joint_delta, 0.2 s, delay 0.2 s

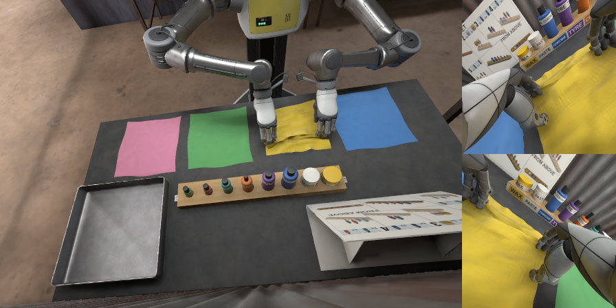R joints 84 50 -80 107 -125 72 -99, 614 -89 21, -1 0 -100, 100 1 -1, 52, tips 14 20 134, 25 87 136, 7 91 135, -12 85 131. L joints 56 42 -60 123 35 -95 81, 613 97 22, -1 0 -100, -100 -1 1, 48, tips 14 -24 133, 25 -86 135, 6 -90 135, -11 -86 132. Torso joints 636. Base. Camera 1118 -180 759, -50 -8 -86, 6 99 -12

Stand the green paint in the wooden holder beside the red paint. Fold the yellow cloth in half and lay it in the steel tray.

R522512512505530512487497t500498500i500496499m500493499r500499500 L520503522513532475499501t499506500i500503500m500507500r500502500
